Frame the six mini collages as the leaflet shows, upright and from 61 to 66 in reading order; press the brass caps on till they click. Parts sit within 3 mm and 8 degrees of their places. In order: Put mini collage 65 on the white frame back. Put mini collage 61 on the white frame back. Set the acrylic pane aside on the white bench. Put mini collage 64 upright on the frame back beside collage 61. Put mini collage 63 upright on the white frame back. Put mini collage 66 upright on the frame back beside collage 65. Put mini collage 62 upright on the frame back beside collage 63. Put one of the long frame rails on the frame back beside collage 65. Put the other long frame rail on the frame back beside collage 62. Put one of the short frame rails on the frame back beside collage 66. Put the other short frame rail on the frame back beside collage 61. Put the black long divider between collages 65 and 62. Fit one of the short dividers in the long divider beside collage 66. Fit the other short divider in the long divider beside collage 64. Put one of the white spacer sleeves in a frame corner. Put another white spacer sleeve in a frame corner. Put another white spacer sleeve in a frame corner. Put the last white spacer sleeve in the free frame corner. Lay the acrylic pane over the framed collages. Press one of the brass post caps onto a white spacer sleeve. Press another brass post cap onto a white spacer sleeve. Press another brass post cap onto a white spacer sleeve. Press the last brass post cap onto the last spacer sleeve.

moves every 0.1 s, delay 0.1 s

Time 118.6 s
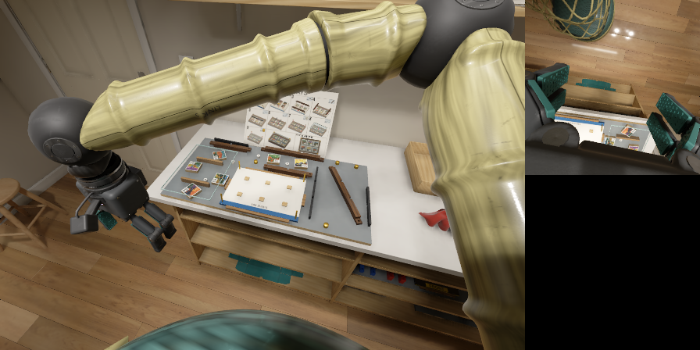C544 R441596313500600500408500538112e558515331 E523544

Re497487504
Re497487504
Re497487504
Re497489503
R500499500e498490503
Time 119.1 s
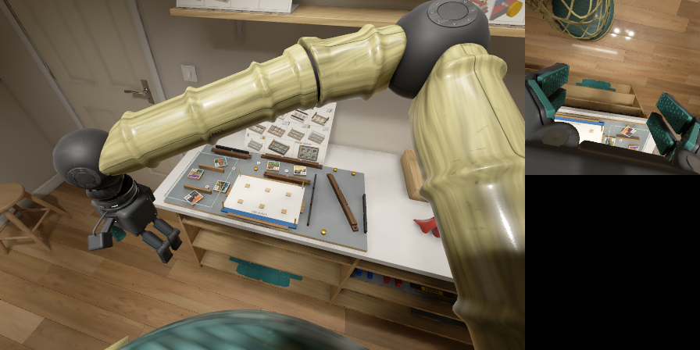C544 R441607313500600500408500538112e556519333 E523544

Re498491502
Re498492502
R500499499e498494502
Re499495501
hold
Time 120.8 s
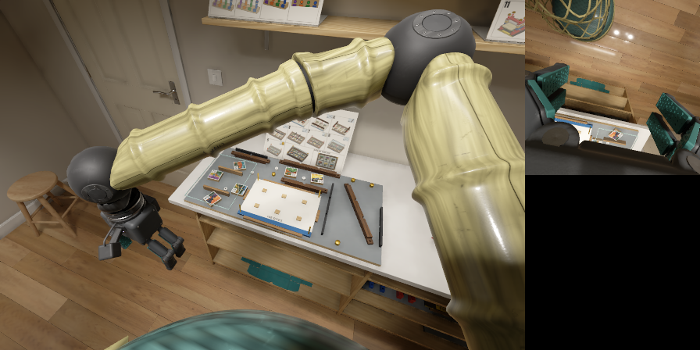C544 R441613313500600500408500538112e556522333 E523544

B500500555
B500500560
B500500564
B500500569
B500500573
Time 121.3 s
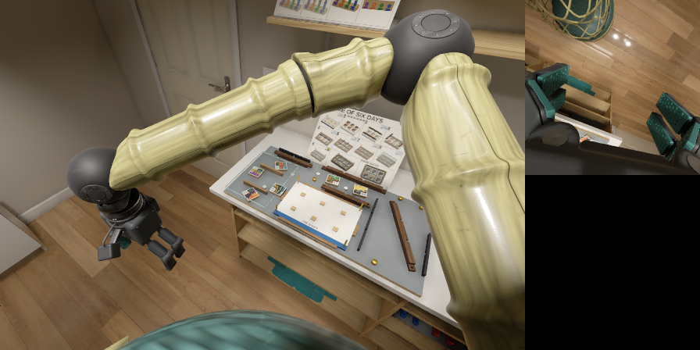C544 R441613313500600500408500538112e554522334 E523544

B500500578
R499500500 B500500580
B500500582
B500500584
B500500585
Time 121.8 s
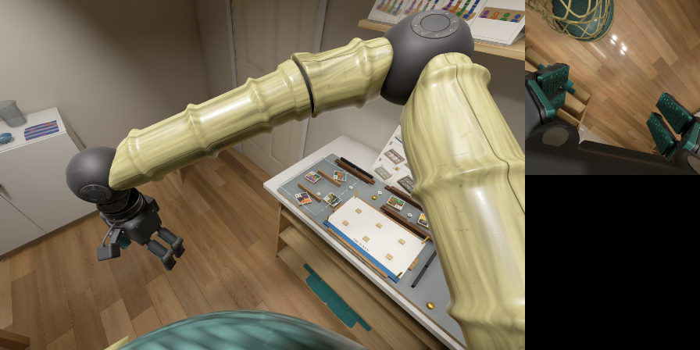C544 R441613313500600500408500538112e554522334 E523544

B500500586
B500500586
B500500585
B500500583
R500499499 B500500581
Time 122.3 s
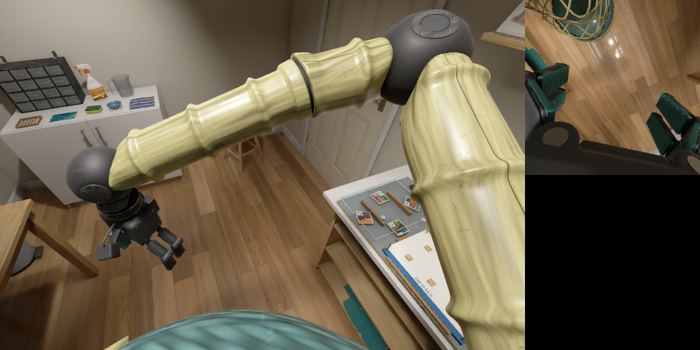C544 R441613313500600500408500538112e554522334 E523544

B500500579
B500500576
B500500572
B500500568
B500500564
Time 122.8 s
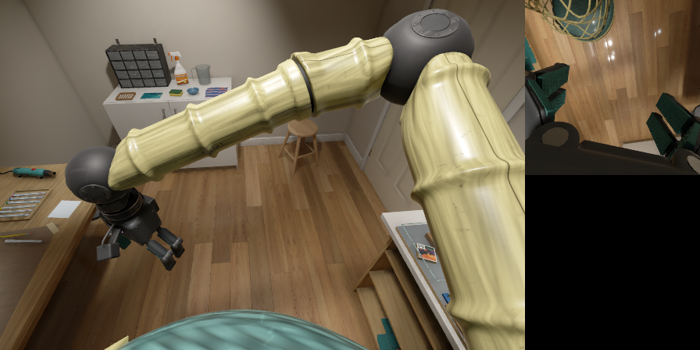C544 R441613313500600500408500538112e554522334 E523544

B500500558
B500500552
R501500500 B500500546
B500500540
B500500534
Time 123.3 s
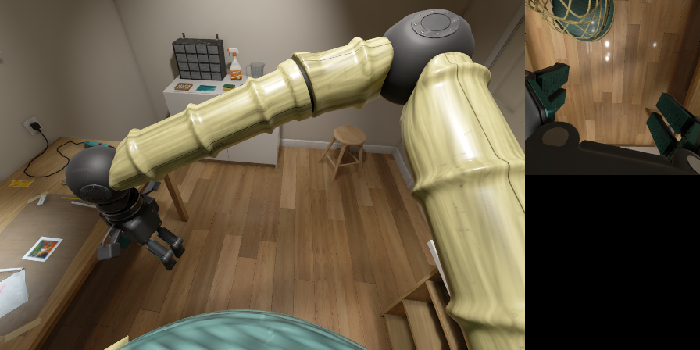C544 R441613313500600500408500538112e554522334 E523544

B500500527
B500500520
B500500513
R501500500
B505500501
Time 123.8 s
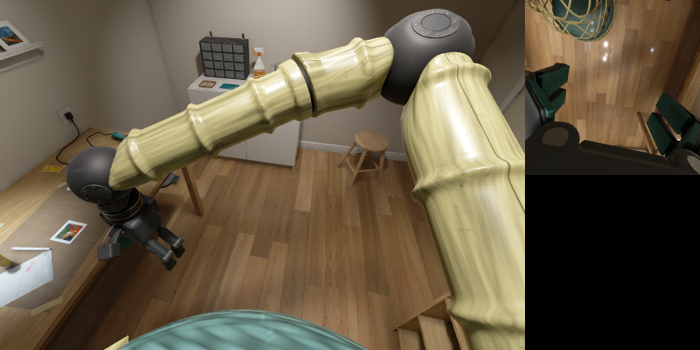C544 R441613313500600500408500538112e555522334 E523544

B516500499
R501500502 B528500499
B538500500
B547500500
B555500500
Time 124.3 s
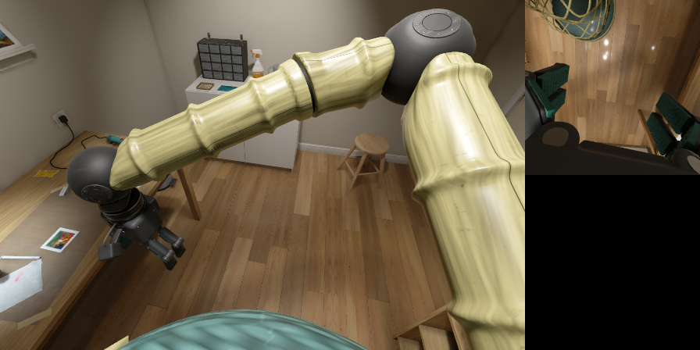C544 R441613313500600500408500538112e555522334 E523544

B560500500
B563500500
B564500500
B561500500
B557500500
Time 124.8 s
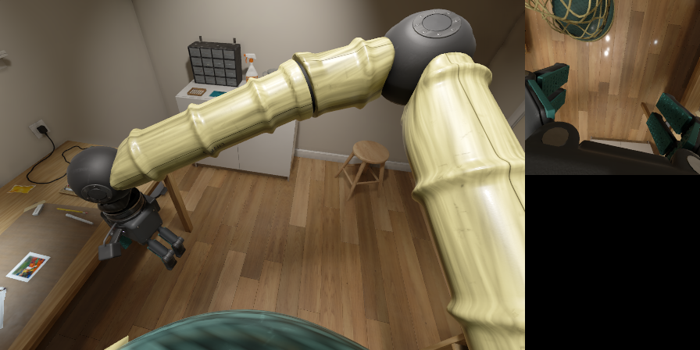C544 R441613313500600500408500538112e555522333 E523544

B550500500
B541500500
B529500500
B517500500
B506500499
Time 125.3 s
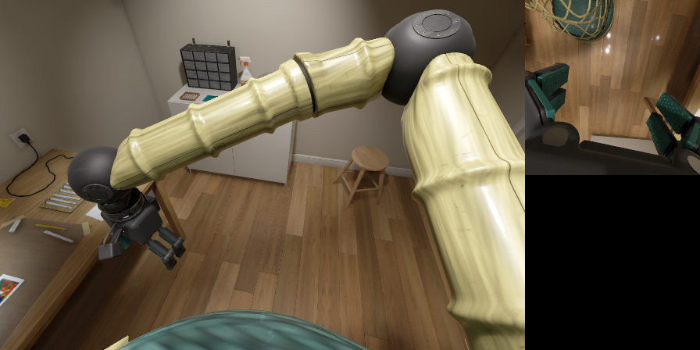C544 R441613313500600499408500538112e554522333 E523544

B501500494
B500500486
B499500477
B499500469
R501499500 B499500461
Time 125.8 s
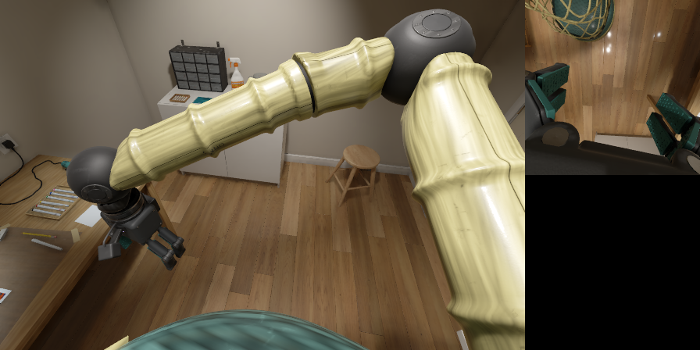C544 R441613313500600500408500538112e553522334 E523544

B500500454
B500500447
B500500440
R501500500 B500500434
B500500429
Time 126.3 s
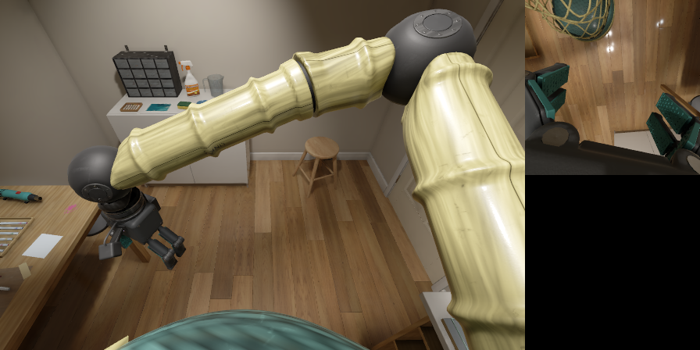C544 R441613313500600500408500538112e552522335 E523544

B500500425
B500500421
B500500419
B500500417
B500500417
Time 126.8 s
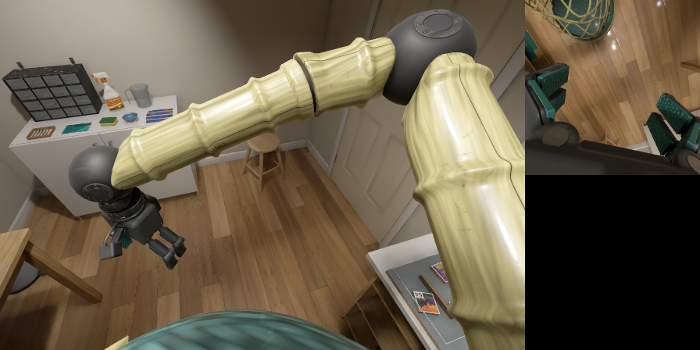C544 R441613313500600500408500538112e555522334 E523544

B500500416
R500500500 B500500417
B500500419
B500500422
B500500426
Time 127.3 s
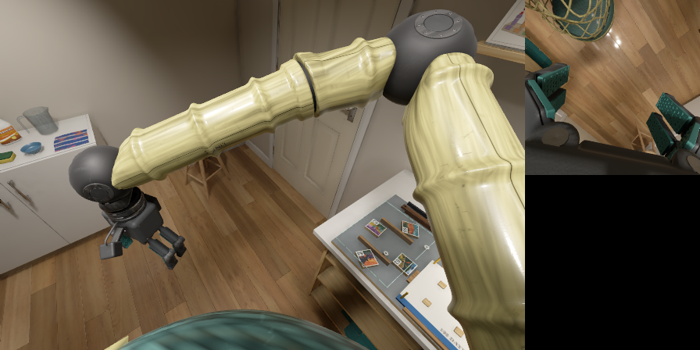C544 R441613314500600500408500538112e552522335 E523544

B500500430
B500500435
B500500440
R499500499 B500500446
B500500454
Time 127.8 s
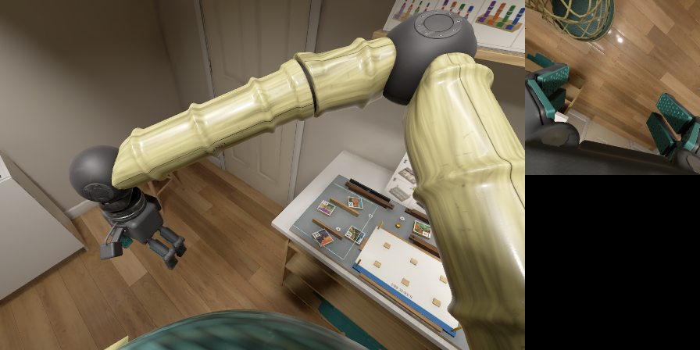C544 R441613313500600500408500538112e555522334 E523544

B500500461
B500500469
B500500477
B500500486
R499500500
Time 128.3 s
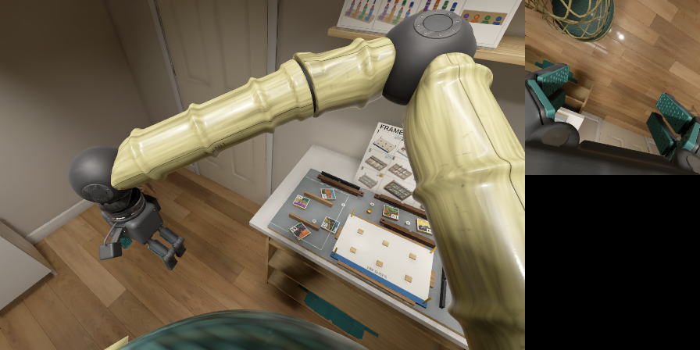C544 R441613313500600500408500538112e555522334 E523544

hold
hold
hold
R500500499
hold
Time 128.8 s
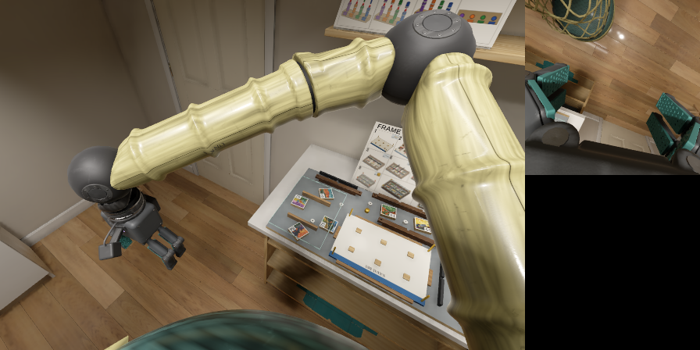C544 R441613313500600500408500538112e555522334 E523544

hold
hold
E492500
E469500
E436500
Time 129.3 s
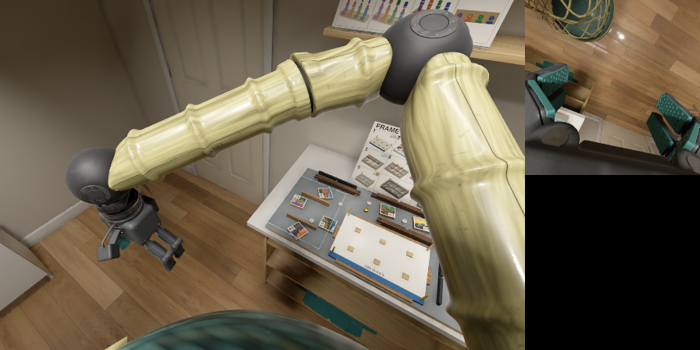C544 R438613311500600500406500535112e551522336 E521544

E402500
E380500
E373500
E383500
E409500
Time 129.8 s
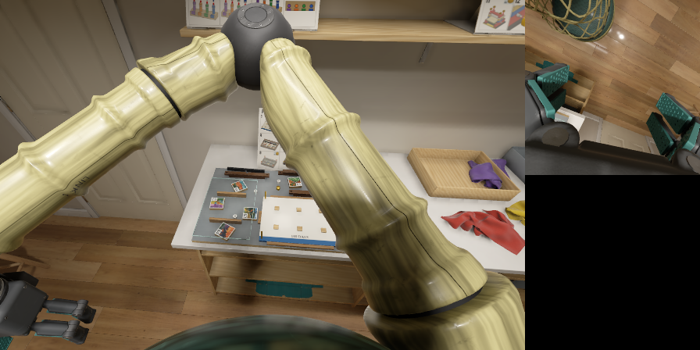C544 R404613262500600500403500478112e484522345 E487544

E445500
hold
hold
hold
hold
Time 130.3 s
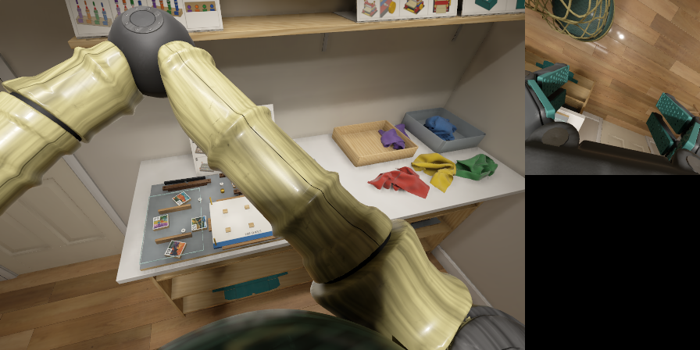C544 R399613243500600500409500459112e463522340 E476544

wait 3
R499500502
R497500506
R495500511
R493500517
R490500524499500501500e512500512
